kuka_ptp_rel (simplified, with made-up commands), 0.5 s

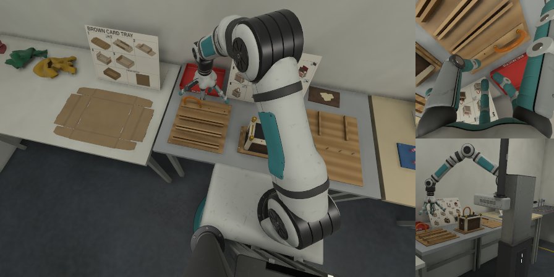R joints -36 47 89 -1 44 34, 545 347 176, 0 -1 -100, 100 3 0, 36, tips 0 -26 147, 113 -37 129, 15 21 147, -15 21 147, -113 -36 129. Torso joints 874. Base. Camera 0 203 937, 38 9 -92, 24 -97 0

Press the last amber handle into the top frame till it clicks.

PTP_REL {A1 -4.41, A2 11.64, A3 -15.68, A4 0.04, A5 4.01, A6 4.37}
GRIP(36.0)
